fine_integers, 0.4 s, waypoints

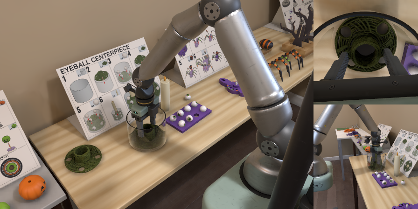R 485 118 61, 0 0 -100, 24 -97 0, 65. Base. Camera -196 608 788, 63 -50 -60, -64 -76 -4
48480,11764,6077,31165,3820,17,6540,0,0,0

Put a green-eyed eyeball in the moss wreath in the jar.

45951,9771,13628,31223,3880,31,6540,-4,-7,-1
